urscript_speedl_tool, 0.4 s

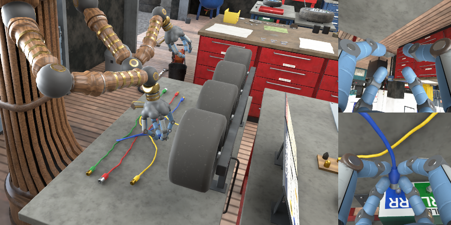R 38 757 1182, 26 96 -9, 89 -21 41, 22, tips 0 -22 174, 20 0 174, 2 20 174, -22 -2 175. L 151 572 1867, 61 78 14, -74 51 43, 47, tips 0 33 179, 34 0 179, 0 -33 179, -34 0 179. Base. Camera 829, 5 47 88, 100 -10 0

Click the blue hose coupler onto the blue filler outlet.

speedl(in_tool([-0.028, 0.056, 0.091, 0.11, 0.09, -0.14]), a=5) # right
rq_move(245) # right
set_thumb([0.000, 0.000, 0.000]) # right
set_index([0.002, -0.003, 0.002]) # right
set_middle([-0.003, -0.001, -0.001]) # right
set_ring([0.000, 0.002, 0.000]) # right
speedl(in_tool([-0.001, 0.000, 0.001, 0.00, 0.00, 0.00]), a=5) # left
rq_move(193) # left
set_thumb([0.000, 0.000, 0.000]) # left
set_index([0.000, 0.000, 0.000]) # left
set_middle([0.000, 0.000, 0.000]) # left
set_ring([0.000, 0.000, 0.000]) # left
set_base([0.000, 0.000, 0.000])
